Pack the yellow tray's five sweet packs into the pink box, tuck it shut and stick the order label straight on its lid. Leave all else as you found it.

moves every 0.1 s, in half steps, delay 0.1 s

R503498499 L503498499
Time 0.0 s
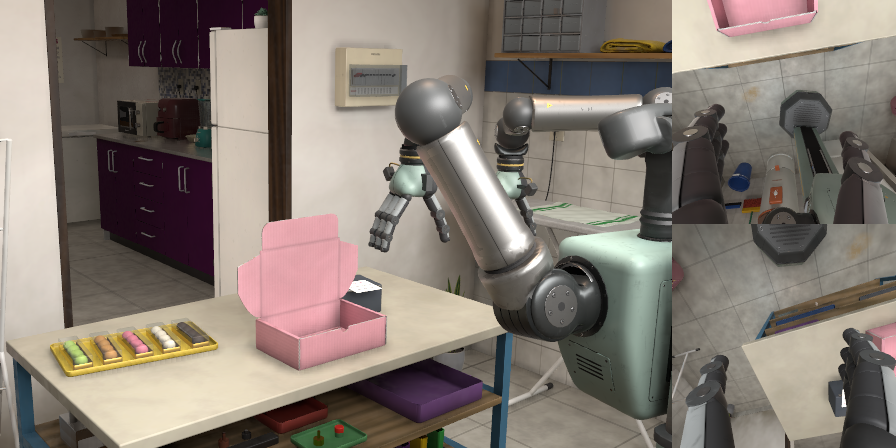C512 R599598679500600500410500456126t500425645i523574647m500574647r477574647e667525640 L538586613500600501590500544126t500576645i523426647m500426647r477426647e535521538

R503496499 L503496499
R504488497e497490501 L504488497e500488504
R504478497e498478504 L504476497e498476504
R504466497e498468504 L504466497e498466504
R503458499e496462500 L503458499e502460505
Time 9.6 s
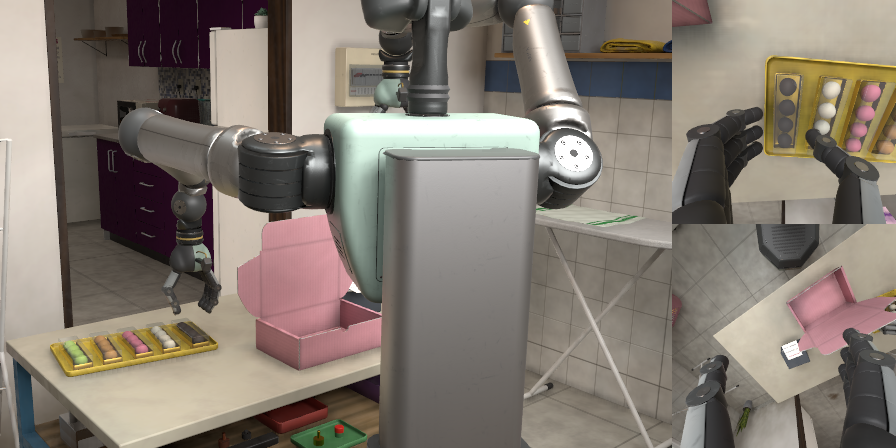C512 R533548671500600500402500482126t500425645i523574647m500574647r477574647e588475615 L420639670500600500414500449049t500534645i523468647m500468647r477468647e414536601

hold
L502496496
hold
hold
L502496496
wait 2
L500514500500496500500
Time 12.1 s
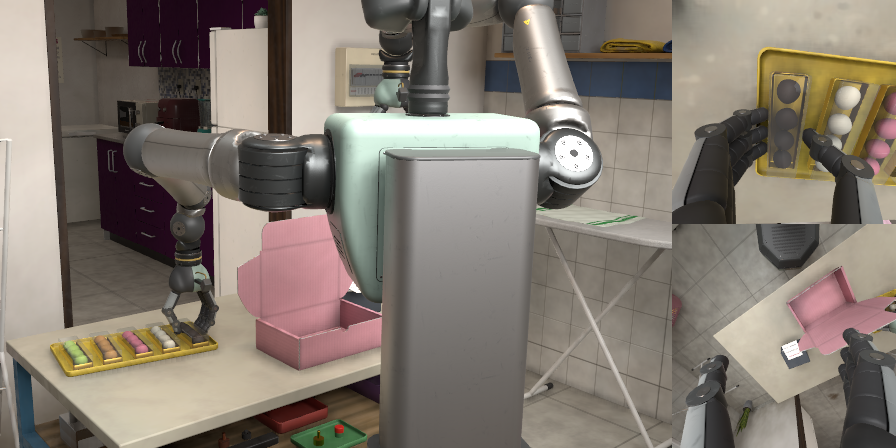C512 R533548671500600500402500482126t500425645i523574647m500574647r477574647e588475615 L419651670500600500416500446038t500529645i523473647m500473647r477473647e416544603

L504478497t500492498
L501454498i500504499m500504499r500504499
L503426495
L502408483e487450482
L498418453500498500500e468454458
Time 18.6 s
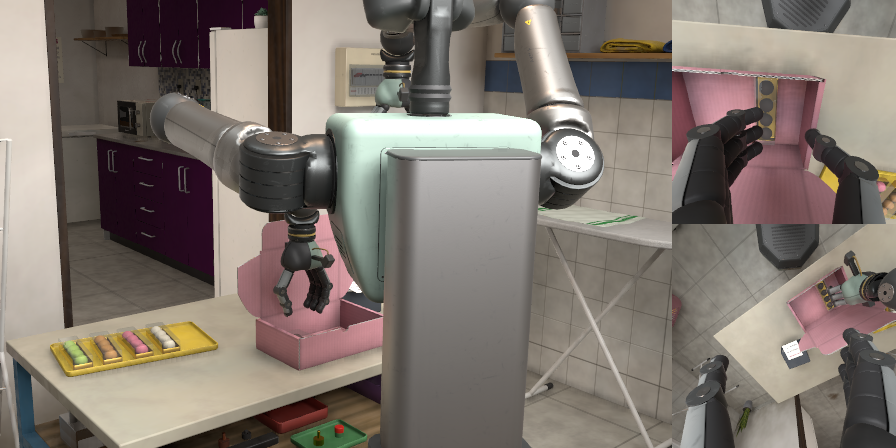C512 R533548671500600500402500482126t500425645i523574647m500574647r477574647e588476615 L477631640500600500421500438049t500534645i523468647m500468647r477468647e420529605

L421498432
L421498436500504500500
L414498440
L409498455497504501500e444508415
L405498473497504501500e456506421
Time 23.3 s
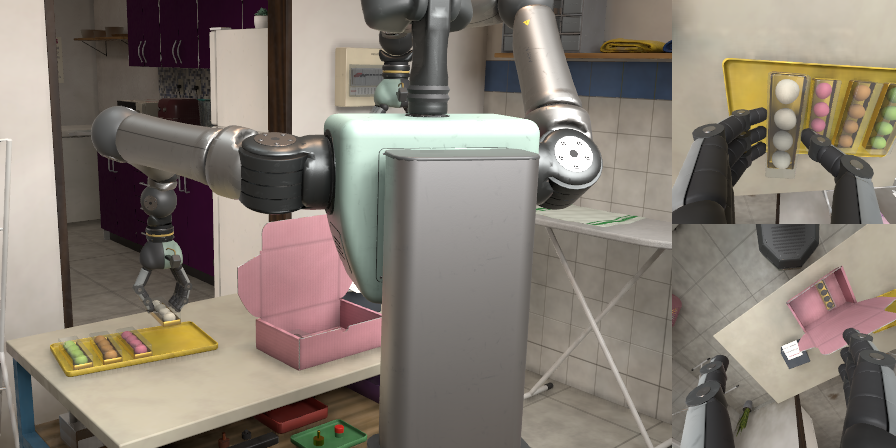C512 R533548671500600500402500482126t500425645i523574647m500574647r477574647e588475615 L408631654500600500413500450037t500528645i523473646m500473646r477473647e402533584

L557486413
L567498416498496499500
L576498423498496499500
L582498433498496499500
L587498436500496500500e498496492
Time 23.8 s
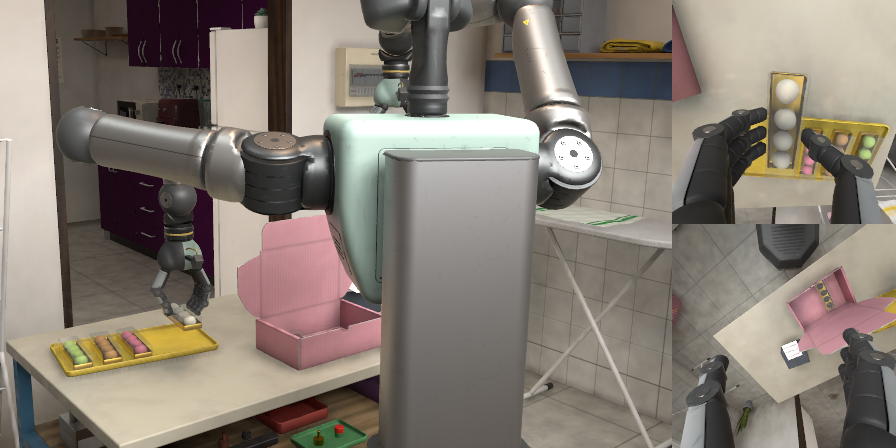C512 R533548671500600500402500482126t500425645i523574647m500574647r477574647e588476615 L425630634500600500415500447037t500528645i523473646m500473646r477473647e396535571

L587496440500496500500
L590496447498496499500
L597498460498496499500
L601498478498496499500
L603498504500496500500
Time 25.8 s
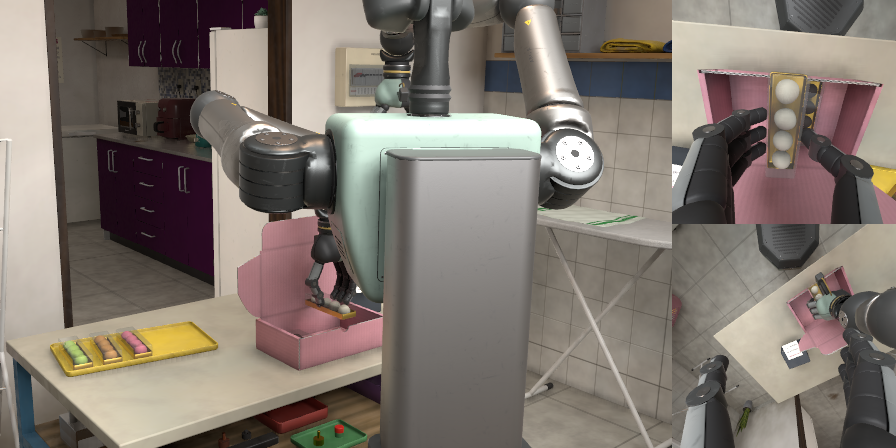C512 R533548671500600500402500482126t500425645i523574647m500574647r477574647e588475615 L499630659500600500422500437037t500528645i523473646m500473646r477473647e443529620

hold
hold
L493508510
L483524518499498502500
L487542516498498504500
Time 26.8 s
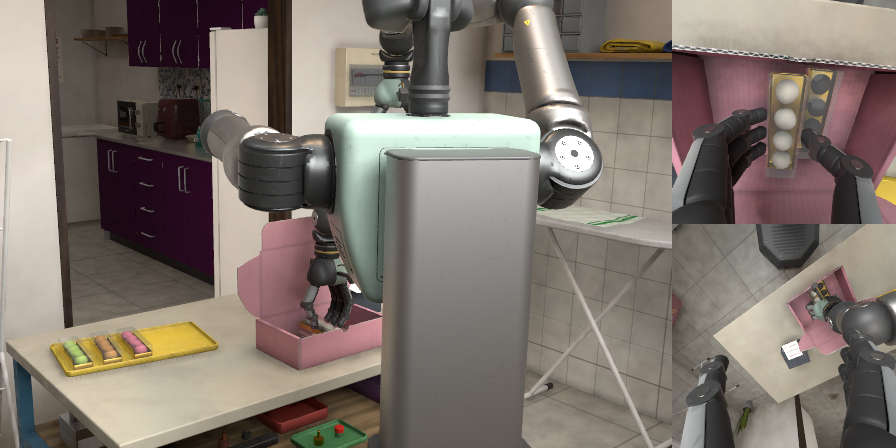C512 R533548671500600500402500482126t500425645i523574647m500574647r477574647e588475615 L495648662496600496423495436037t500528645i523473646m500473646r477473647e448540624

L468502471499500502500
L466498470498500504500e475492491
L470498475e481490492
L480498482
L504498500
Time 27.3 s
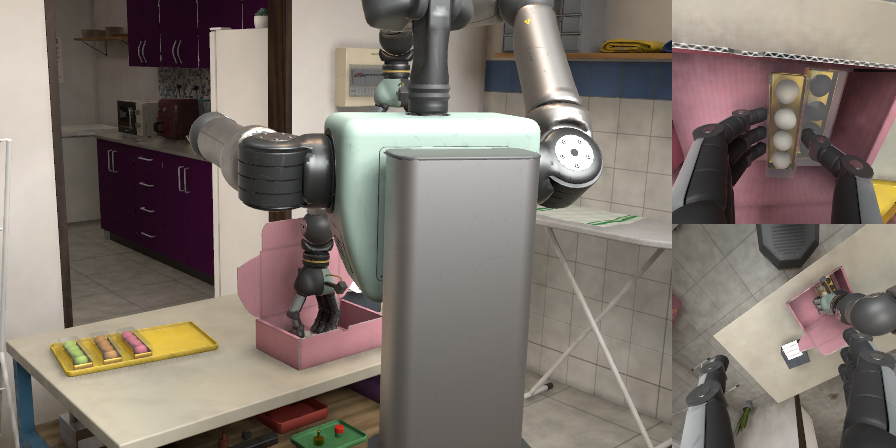C512 R533548671500600500402500482126t500425645i523574647m500574647r477574647e588475615 L487649655494600495423492436037t500528645i523473646m500473646r477473647e441539621

L526498519501500498500
L545500531503500495500
L554500539506500494500
L556502540506500494500
L547504535506500494500
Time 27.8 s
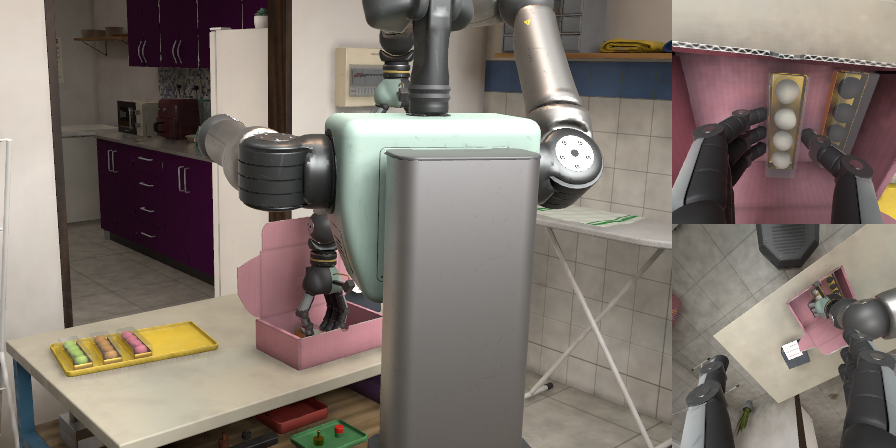C512 R533548671500600500402500482126t500425645i523574647m500574647r477574647e588475615 L496649663497600497423496436037t500528645i523473646m500473646r477473647e450542624

L530510521505500496500
L512516507
L504510502
L500502500
hold
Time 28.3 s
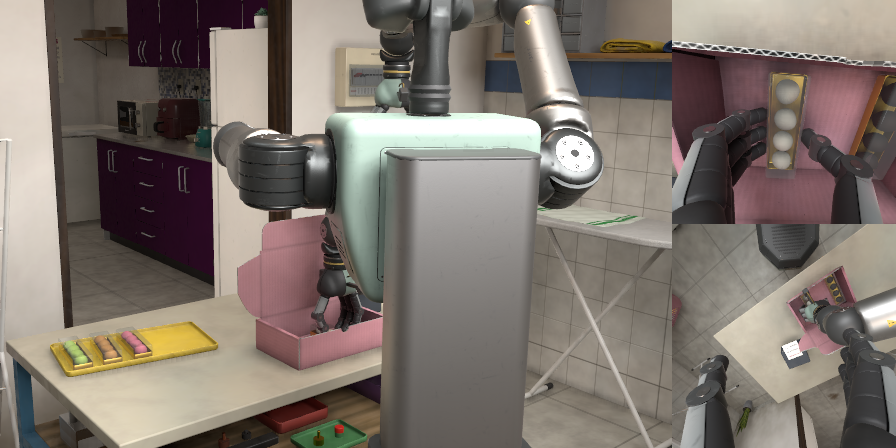C512 R533548671500600500402500482126t500425645i523574647m500574647r477574647e588475615 L502652667500600500423499436037t500528645i523473646m500473646r477473646e453544626

L499500497
Lt500495499i500503500m500503500r500503500
Lt500498500i500501500m500501500r500501500
Lt500501500i500499500m500499500r500499500
hold
Lt500501500i500499500m500499500r500499500
Lt500501500i500499500m500499500r500499500
Lt500503500i500497500m500497500r500497500
Lt500504500i500496500m500496500r500496500
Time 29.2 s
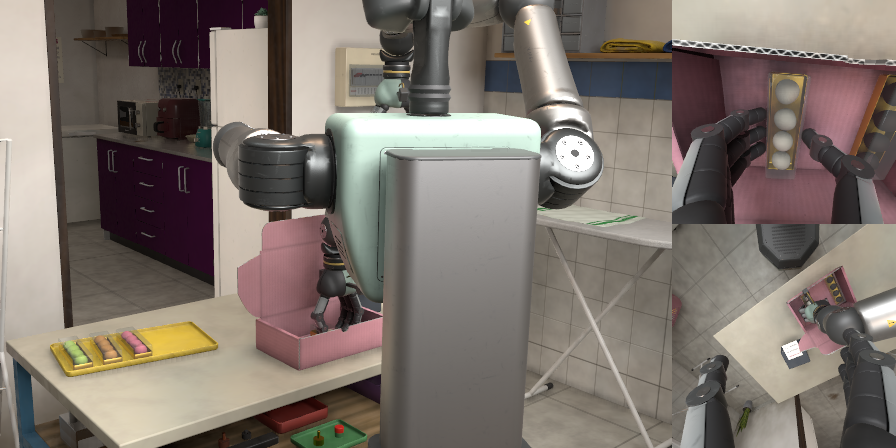C512 R533548671500600500402500482126t500425645i523574647m500574647r477574647e588475615 L502652667500600500423499436042t500530645i523471647m500471647r477471647e453544626

Lt500504500
hold
L501494498
L499476497
L498452495e495468497
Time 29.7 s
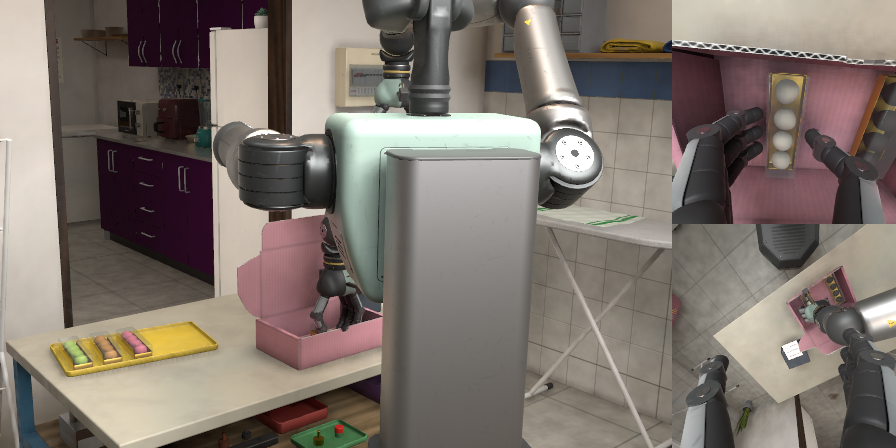C512 R533548671500600500402500482126t500425645i523574647m500574647r477574647e588475615 L502650667500600500423499436048t500534645i523468647m500468647r477468647e452543625

L500426488e488448493
L496410475
L470422454500502500500
L445450434
L428478427
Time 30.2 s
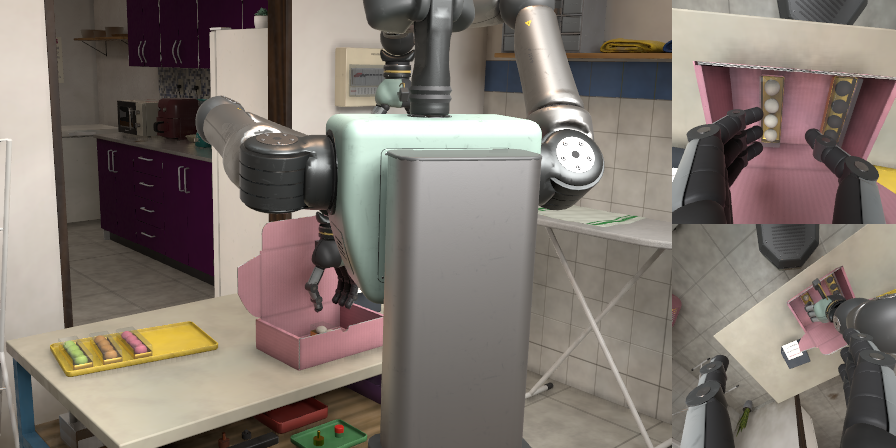C512 R534548671500600500402500482126t500425645i523574647m500574647r477574647e588476615 L496632658500600500422500437049t500534645i523468647m500468647r477468647e440530619

L420492425
L419498424498502499500e418492446
L422498426
L420498425
L420500425499502502500
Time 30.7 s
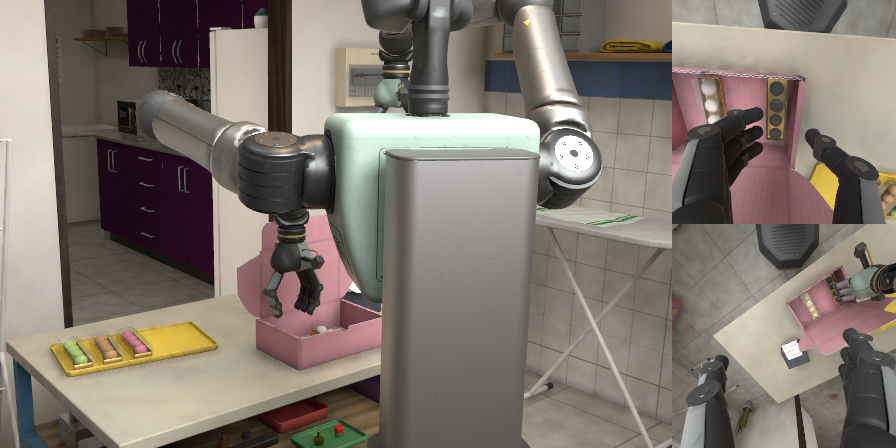C512 R533548671500600500402500482126t500425645i523574647m500574647r477574647e588475615 L472631635500600500422500438049t500534645i523468647m500468647r477468647e417529603

L414498433
L410498444500502500500e435506414
L401500460e441508411
L398502478499502502500e453510420
L397504501499502502500e466512433
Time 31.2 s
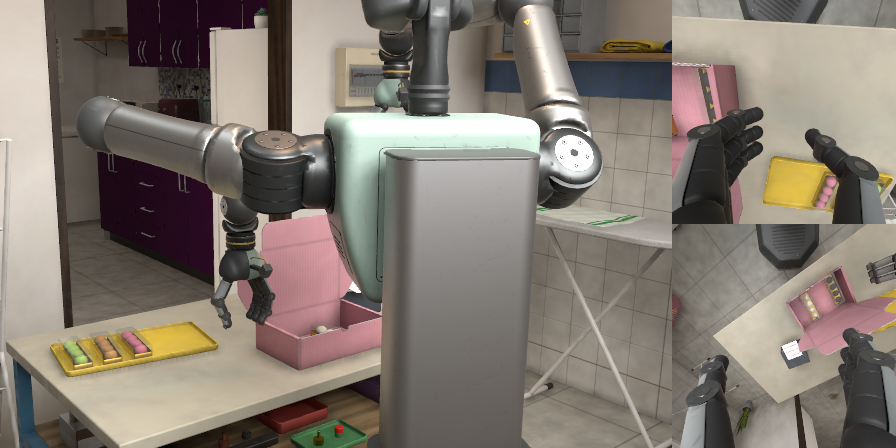C512 R533548671500600500402500482126t500425645i523574647m500574647r477574647e588475615 L448631624500600500421500439049t500534645i523468647m500468647r477468647e399531578

L400502521500502500500e478510452
L403502536
L408502548499502502500
L410504553
L409504558
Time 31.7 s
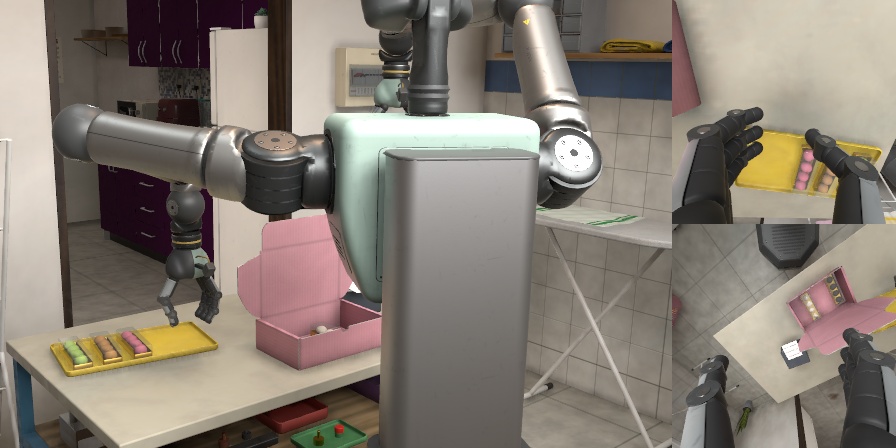C512 R533548671500600500402500482126t500425645i523574647m500574647r477574647e588475615 L420633634500600499420500441049t500534645i523468647m500468647r477468647e396533571

L412504557502502501500
L412502557e520494543
L410506556
L418510555501502503500
L440528538e519534545
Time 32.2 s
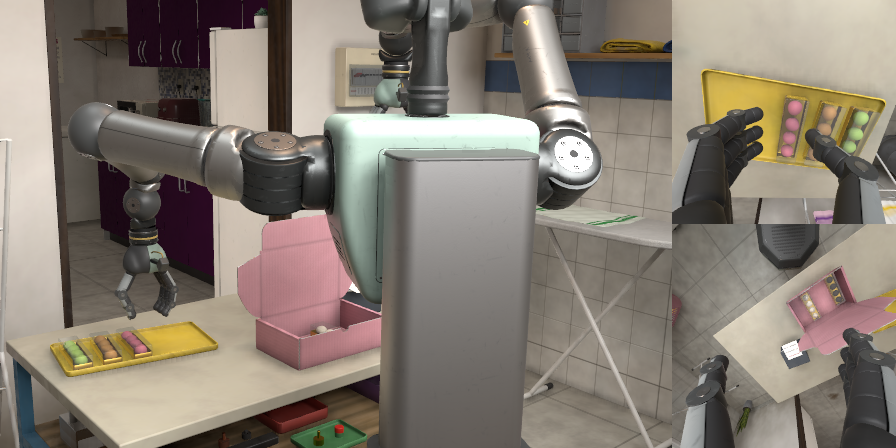C512 R533548671500600500402500482126t500425645i523574647m500574647r477574647e588476615 L393636651500600499418500442049t500534645i523468647m500468647r477468647e401534582

L466538520e514538533
L485526506
L499506502
hold
hold
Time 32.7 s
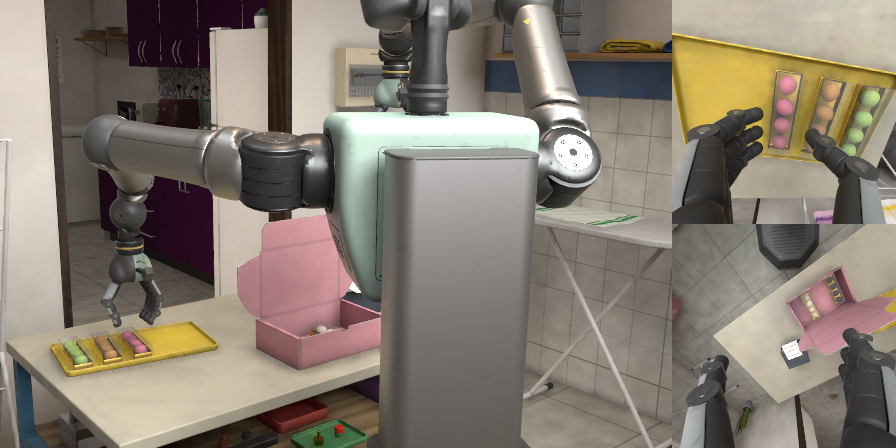C512 R533548671500600500402500482126t500425645i523574647m500574647r477574647e588475615 L390641653500600499418500442049t500534645i523468647m500468647r477468647e402539586

hold
hold
L503510499500504500500
L504524500503510499500
L504532500503508499500e503530506
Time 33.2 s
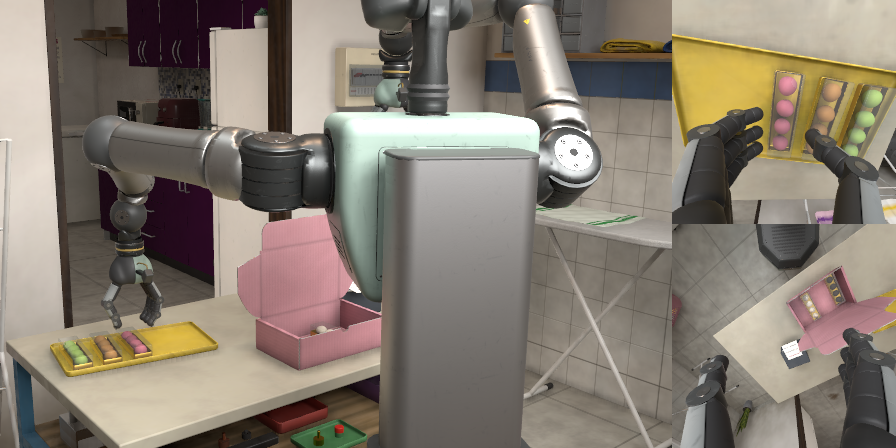C512 R533548671500600500402500482126t500425645i523574647m500574647r477574647e588475615 L390644654500600500416500445049t500534645i523468647m500468647r477468647e403540586

L503534499500504500500
L501530498
L503520499
L504510497
L504500497
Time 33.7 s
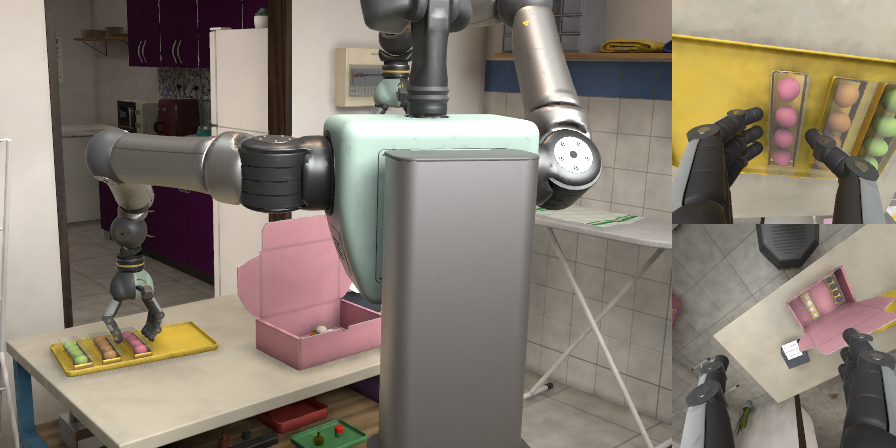C512 R533548671500600500402500482126t500425645i523574647m500574647r477574647e588476615 L390651654500600500415500447049t500534645i523468647m500468647r477468647e403545588

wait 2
Lt500498500i500502500m500502500r500502500
Lt500495500i500505500m500505500r500505500
Lt500495500
Lt500494500i500505500m500505500r500505500
Lt500494500i500505500m500505500r500505500
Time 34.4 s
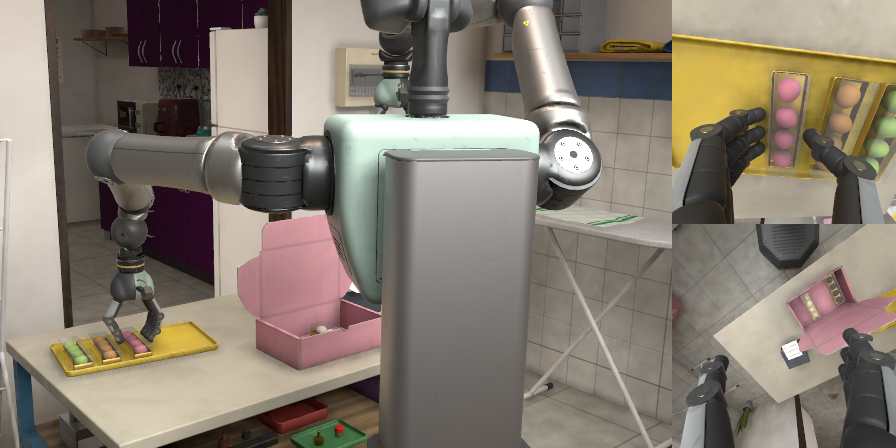C512 R533548671500600500402500482126t500425645i523574647m500574647r477574647e588476615 L390651654500600500415500447041t500530645i523472647m500472647r477472647e403545588

Lt500499500i500505500m500505500r500505500
Lt500497499i500501500m500501500r500501500
Lt500493498i500501499m500501499r500501499
L501496498t500491497i500501499m500501499r500501499
L503478499i500503499m500503499r500503499
L504452497500502500500t500493498i500504499m500504499r500504499
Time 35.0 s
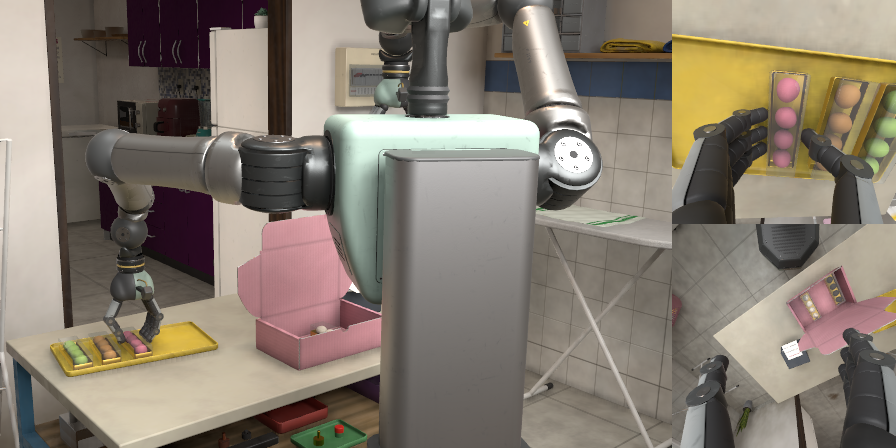C512 R533548671500600500402500482126t500425645i523574647m500574647r477574647e588476615 L390650654500600500415500447036t500527644i523473646m500473647r477473647e403544587

L507422495t500494499m500505499r500505499
L517408486
L544422469499498502500
L571446454
L585472444500498500500
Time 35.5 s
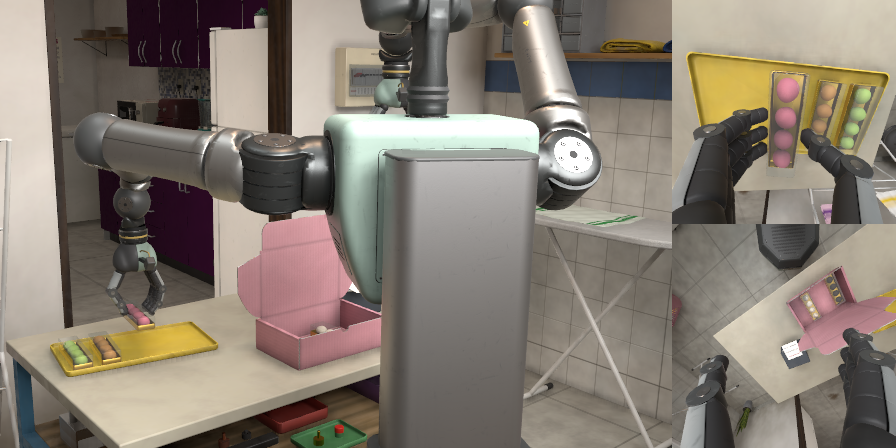C512 R533548671500600500402500482126t500425645i523574647m500574647r477574647e588476615 L399631648499600500415500447036t500527645i523474646m500474646r477474646e398536578

L592490441500496500500e486496467
L595498438e489498474
L594498440498498499500e491500479
L595500438498496499500
L594498440
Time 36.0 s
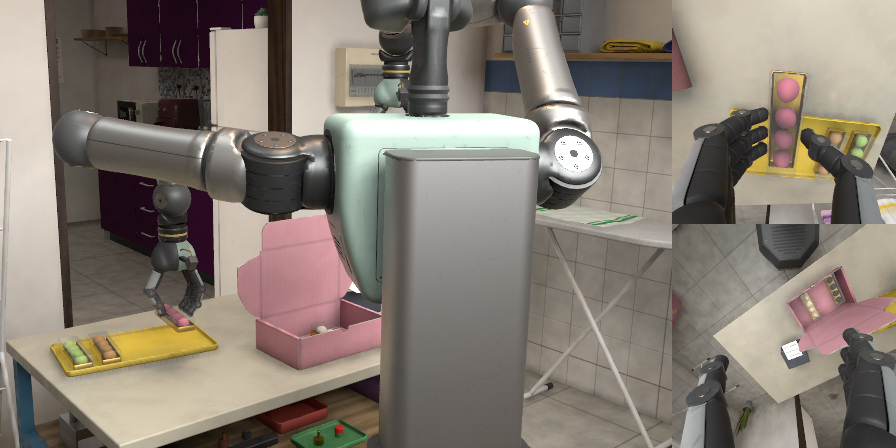C512 R533548671500600500402500482126t500425645i523574647m500574647r477574647e588476615 L422630634499600500417499445036t500527645i523474646m500474646r477474646e395536569

L598498449499496497500
L602498460
L609498480500496500500e529480564
L610498499500496500500e546466587
L605498521e553472590
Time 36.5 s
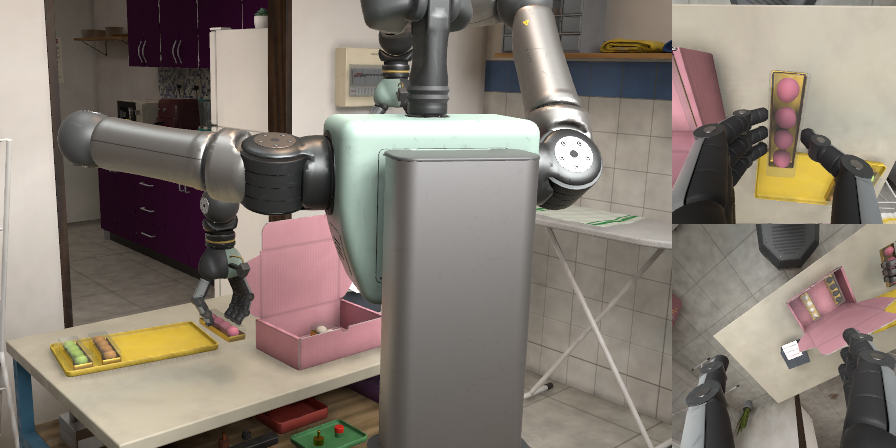C512 R533548671500600500402500482126t500425645i523574647m500574647r477574647e588475615 L452630625499600501419500441036t500527645i523474646m500474646r477474646e401533581

L601500537498496499500
L592500552
L586498563500496500500
L584498567
L584498568501498498500e579500568
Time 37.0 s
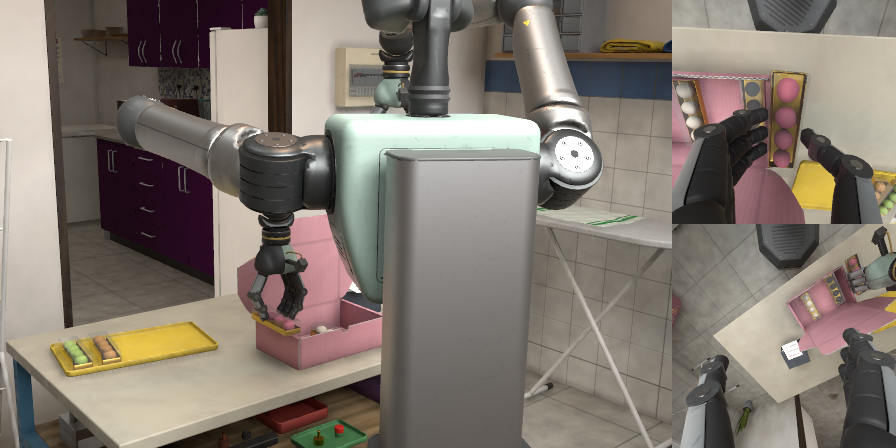C512 R533548671500600500402500482126t500425645i523574647m500574647r477574647e587476615 L475631638499600499421499439036t500527645i523474646m500474646r477474646e420531606

L577500567501496498500e579498559
L571498562
L553498545
L531498526
L513498509
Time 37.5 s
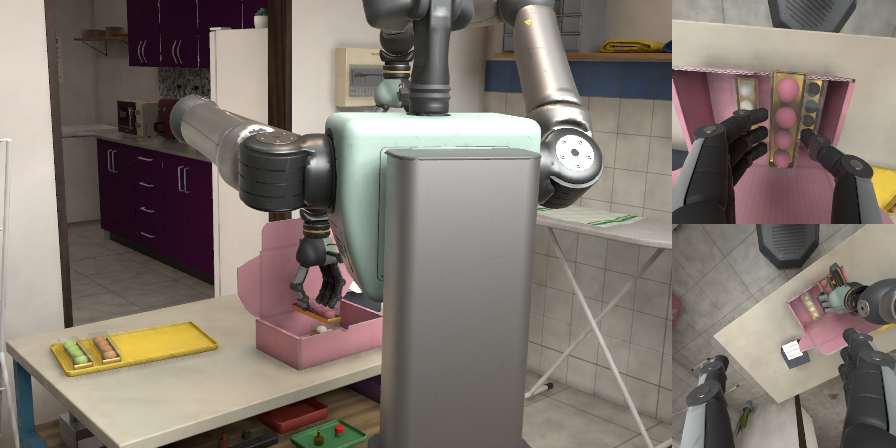C512 R534548671500600500402500482126t500425645i523574647m500574647r477574647e588475615 L493631655500600499422499437036t500527645i523474646m500474646r477474646e437531618

hold
hold
L499498497502498501500
hold
hold
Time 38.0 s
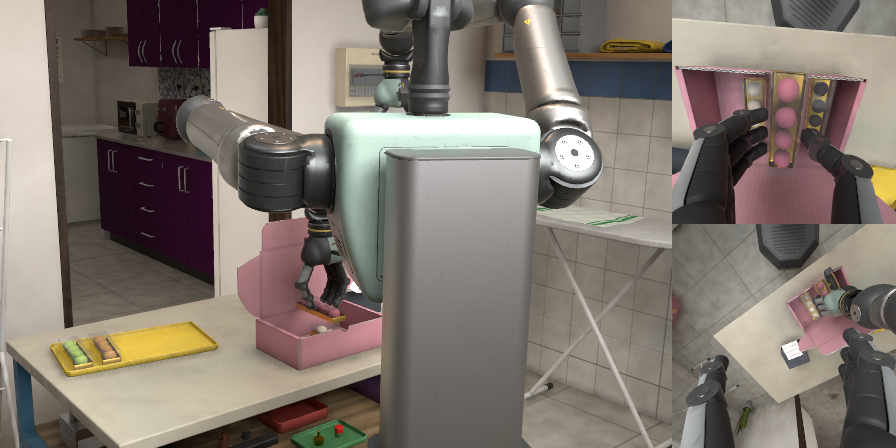C512 R533548671500600500402500482126t500425645i523574647m500574647r477574647e588475615 L494631655500600500422500437036t500527645i523474646m500474646r477474646e437531618

L497510514
L493524526501500498500
L494544519502500496500
L496558507503500495500
L500564500505500496500
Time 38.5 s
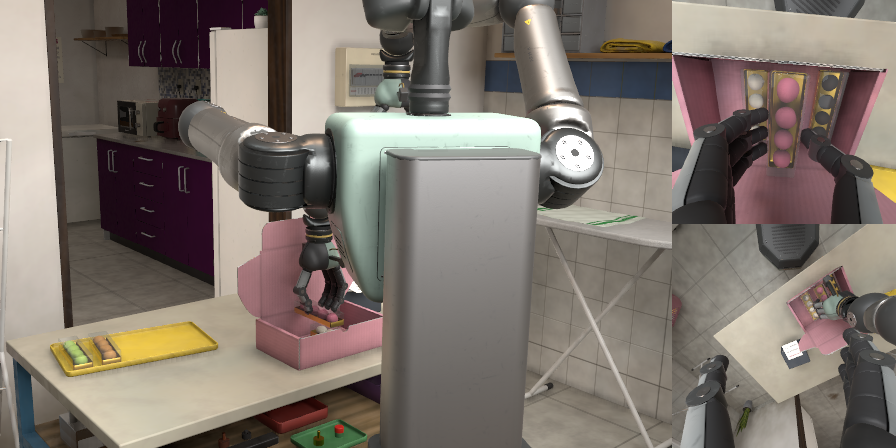C512 R533548671500600500402500482126t500425645i523574647m500574647r477574647e588475615 L492638660501600501423501437036t500527645i523474646m500474646r477474646e437538619

L505556503506500494500e499534502
L519532511505500496500
L532510520504500497500
L538500526504500497500
L536498526
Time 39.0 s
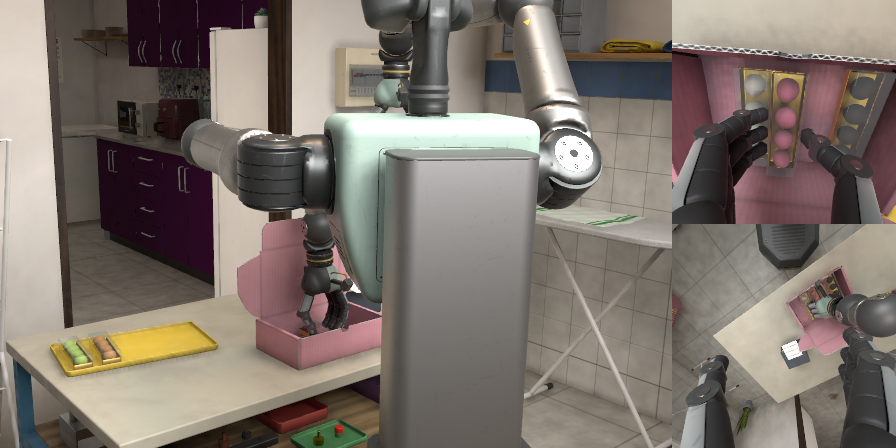C512 R533548671500600500402500482126t500425645i523574647m500574647r477574647e588475615 L497648663505600504423507437036t500527645i523474646m500474646r477474646e441543621

L531498522502500496500
L524498515503500495500
L507500504507500490500
L495502493512500486500
L490504490515500481500
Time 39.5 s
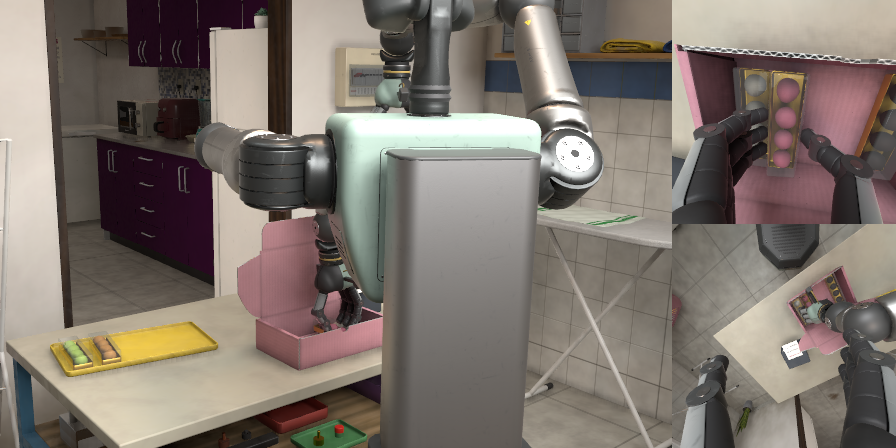C512 R534548671500600500402500482126t500425645i523574647m500574647r477574647e588475615 L503649668511599508423514437036t500527645i523474646m500474646r477474646e440545620

L491504491517500477500
L493506492515500481500
L497504494512500486500e462514474
L501500498507500492500
hold
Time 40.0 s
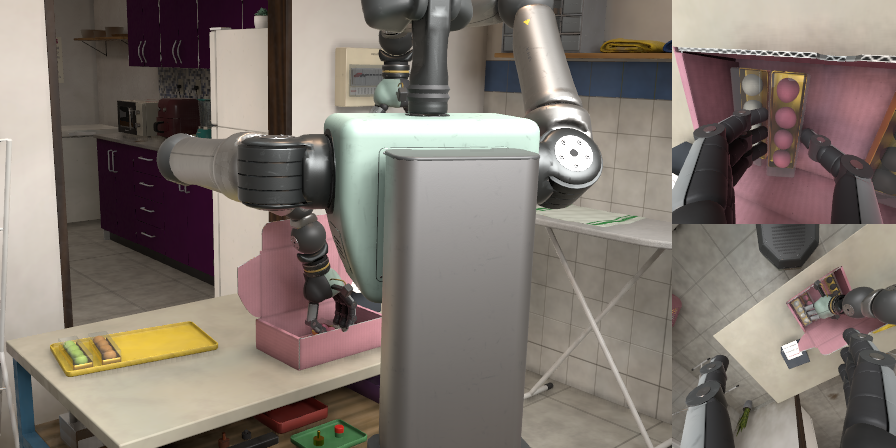C512 R533548671500600500402500482126t500425645i523574647m500574647r477574647e588475616 L501650667526594522427534441036t500528645i523474646m500474646r477474646e427549613

L502500496
hold
hold
hold
hold
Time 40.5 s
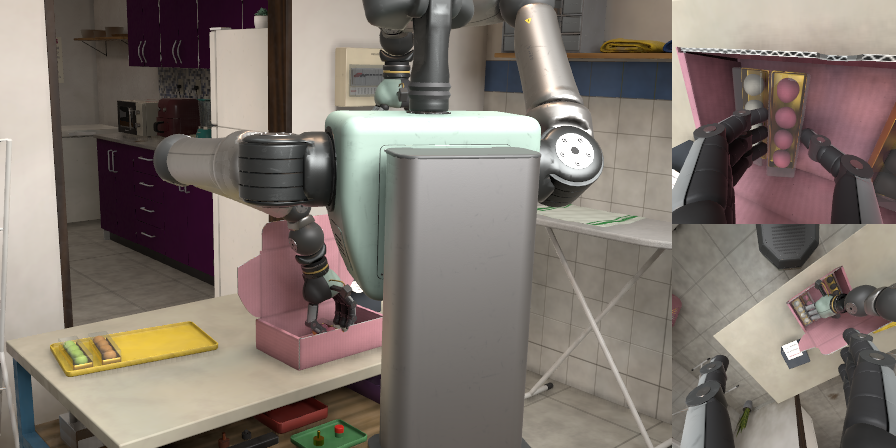C512 R533548671500600500402500482126t500425645i523574647m500574647r477574647e588475616 L501650667527594521427534441036t500527645i523474646m500474646r477474646e427549613

hold
L501498498
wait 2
Lt500497500i500502500m500502500r500502500
Lt500499500i500501500m500501500r500501500
Lt500501500i500499500m500499500r500499500
L501500498
Lt500501500i500498500m500499500r500499500
Lt500501500m500498500r500498500
Lt500505500i500495500m500495500r500495500
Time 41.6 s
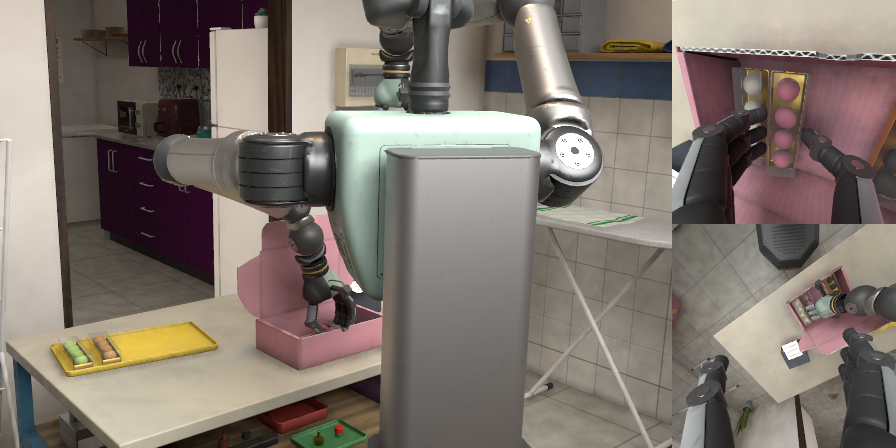C512 R533548671500600500402500482126t500425645i523574647m500574647r477574647e588475616 L501651667526594521427534441039t500529645i523472647m500473647r477473647e427550613

Lt500505500m500495500
hold
hold
L503496499
L509496505
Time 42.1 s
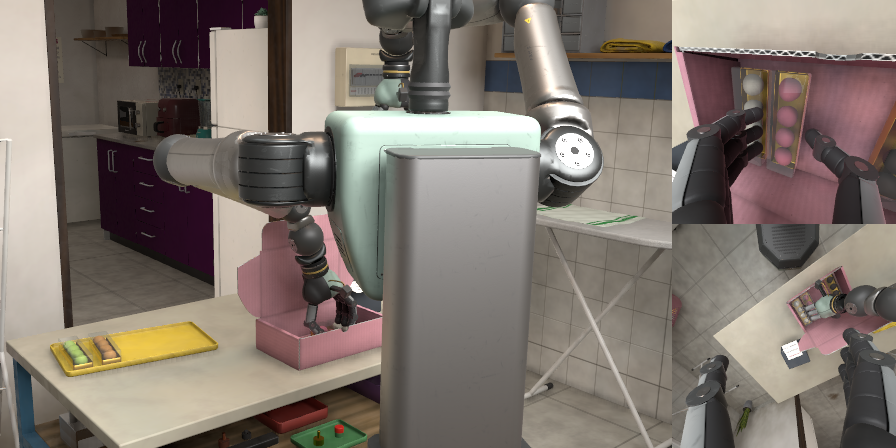C512 R533548671500600500402500482126t500425645i523574647m500574647r477574647e588475616 L501650667527594521427534441049t500534645i523468647m500468647r477468647e427550613

L512496507
L512496507
L507486504
L503466499498500504500
L498450495493500510500e517458514
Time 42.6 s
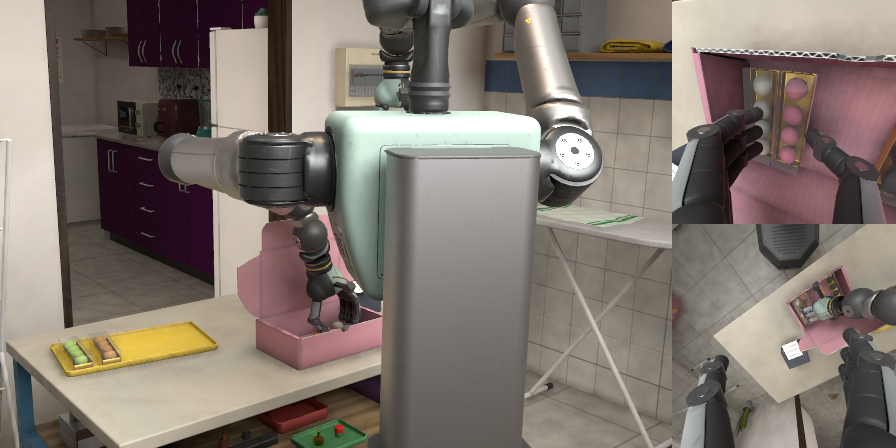C512 R533548671500600500402500482126t500425645i523574647m500574647r477574647e588475616 L503646668525595520427532440049t500534645i523468647m500468647r477468647e429548614

L499440490485500519500
L497442485481500526500
L495446477478500529500
L477458462479502525500
L452470446485502519500
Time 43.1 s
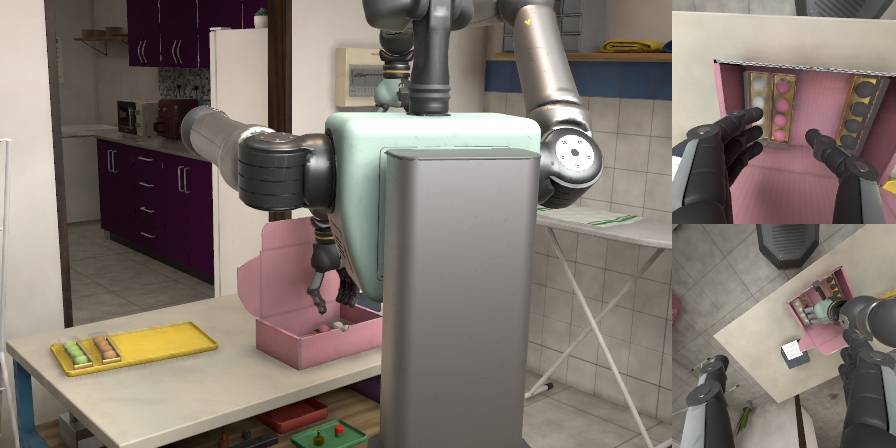C512 R534548671500600500402500482126t500425645i523574647m500574647r477574647e588475615 L498632661504600503422504438049t500534645i523468647m500467647r477468647e440534620

L429482434492502511500e459478475
L419492431497502505500e435484460
L416498432499502502500
L418500433500504500500
L420500434
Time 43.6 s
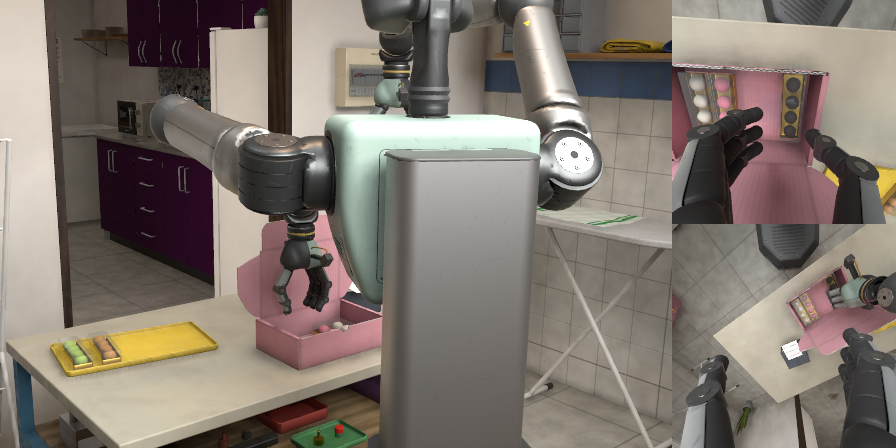C512 R533548671500600500402500482126t500425645i523574647m500574647r477574647e587476615 L479631645500600501421501439049t500534645i523468647m500467647r477468647e422531607

L420498434497504501500
L418498437e429498425
L414498444500502500500e435500419
L408498452500504500500e439508415
L405498464e449512418
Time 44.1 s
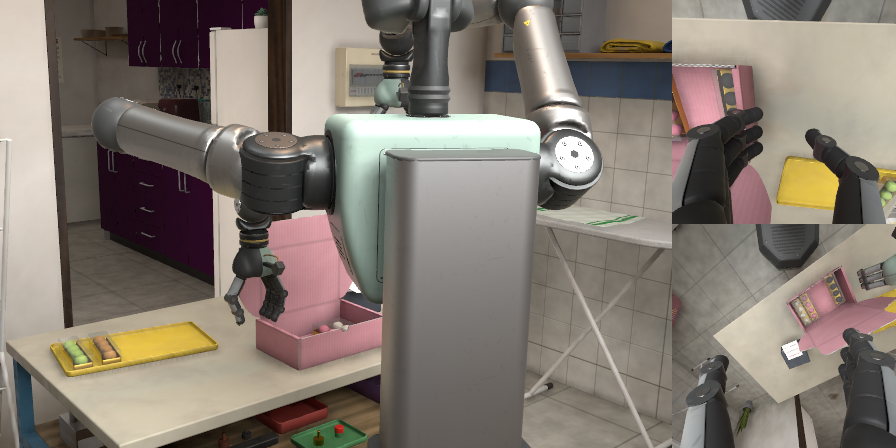C512 R533548671500600500402500482126t500425645i523574647m500574647r477574647e588475615 L455631629500600501419501442049t500534645i523468647m500467647r477468647e402532585

L401500478499502502500e458514422
L399500493499504502500e468512433
L399498509e477510446
L401498519500502500500e489506466
L402498526500502500500e494502481
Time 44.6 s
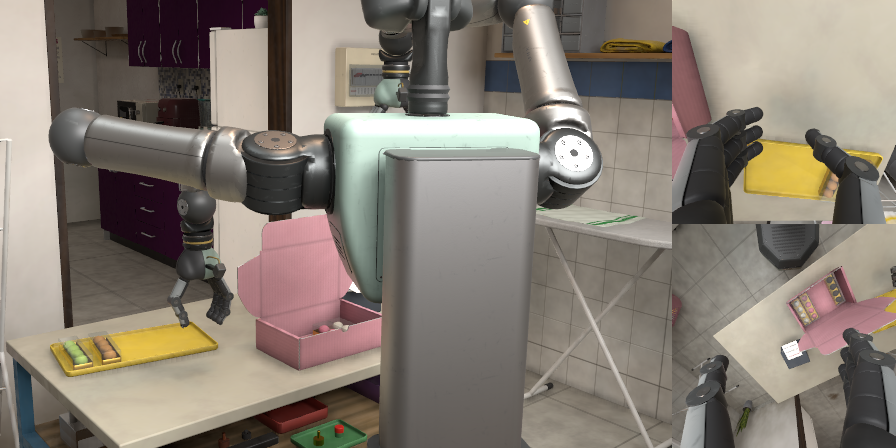C512 R533548671500600500402500482126t500425645i523574647m500574647r477574647e588475615 L426631628501600500417501444049t500534645i523468647m500467647r477468647e394535566

L404500530501504503500e498502495
L402500533501504503500e502500505
L404502534
L406504535502502501500
L407506536502504501500
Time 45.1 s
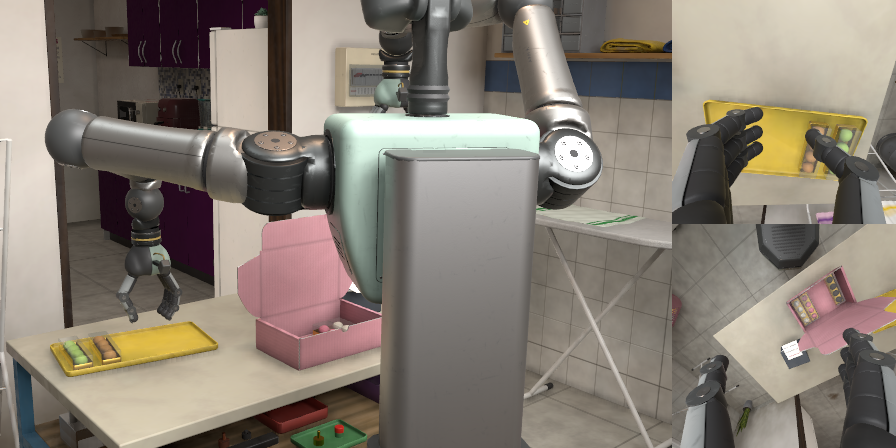C512 R533548671500600500402500482126t500425645i523574647m500574647r477574647e588476615 L396633637501600500416501446049t500534645i523468647m500467647r477468647e394535567

L407510536
L406516538499502502500
L426524531501502503500
L453536520501502503500
L477534508
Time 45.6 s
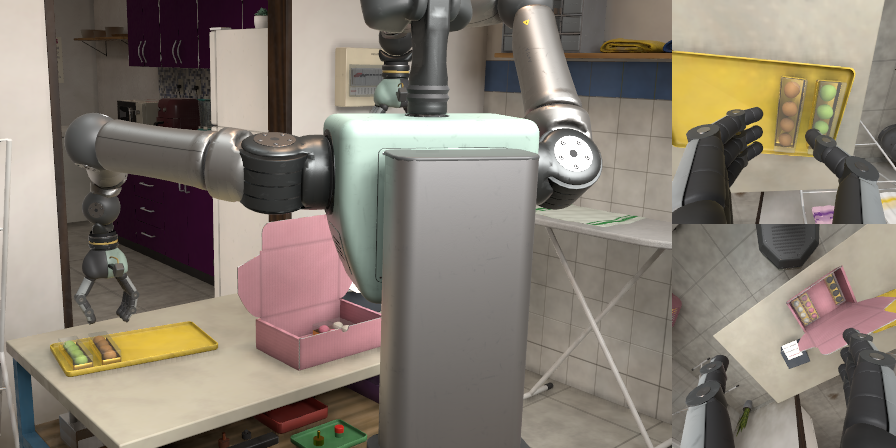C512 R533548671500600500402500482126t500425645i523574647m500574647r477574647e588475615 L377639645501600500414500448049t500534645i523468647m500467647r477468647e399539579

L493516501
hold
hold
hold
hold
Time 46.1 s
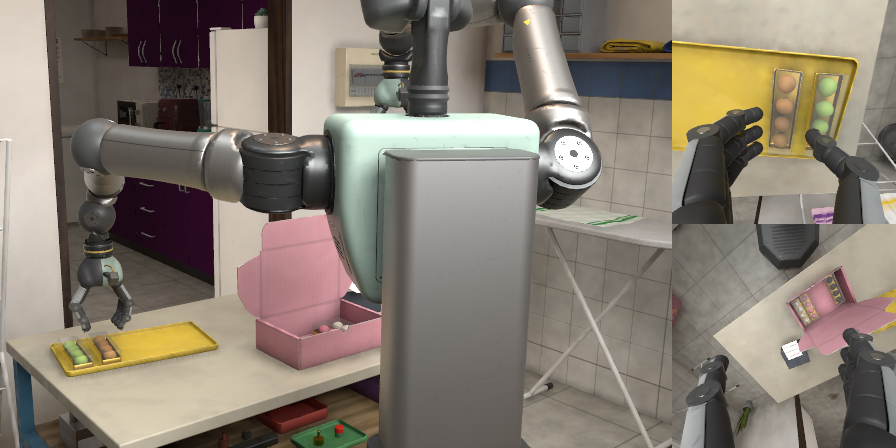C512 R533548671500600500402500482126t500425645i523574647m500574647r477574647e588475615 L376641646500600500414500448049t500534645i523468647m500467647r477468647e399540581

hold
L505496498
L505496498
hold
hold
hold
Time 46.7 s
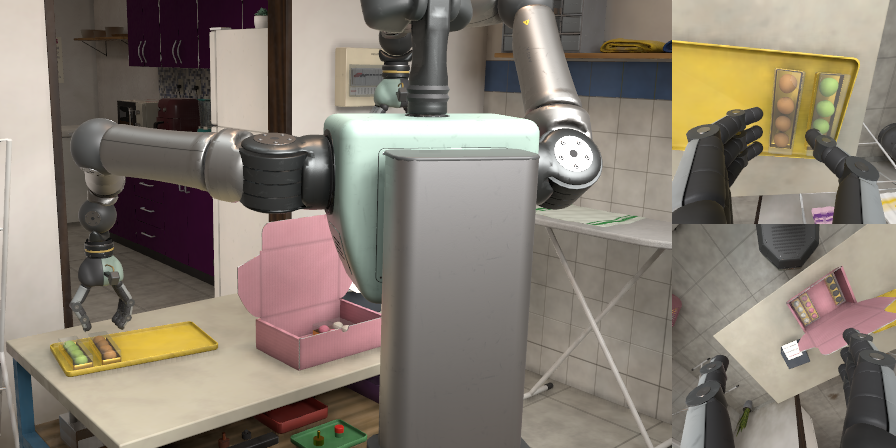C512 R533548671500600500402500482126t500425645i523574647m500574647r477574647e588475615 L376641646500600500414500448049t500534645i523468647m500467647r477468647e399540581

L504512497500502500500
L506526497500504500500
L506532497500504500500
L504534497502504501500
L502528496
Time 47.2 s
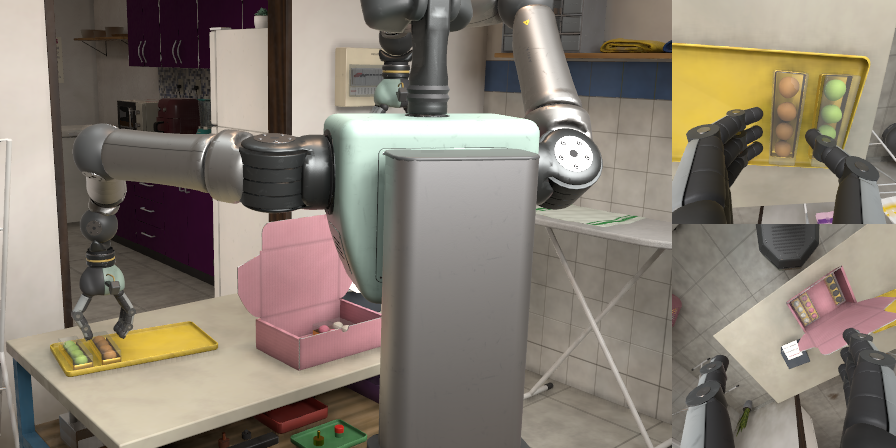C512 R533548671500600500402500482126t500425645i523574647m500574647r477574647e588475615 L377649646500600500413500451049t500534645i523468647m500467647r477468647e400543582

L502520496500500500500
L504510497
hold
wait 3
Lt500498500i500502500m500502500r500502500
Lt500495500i500505500m500505500r500505500
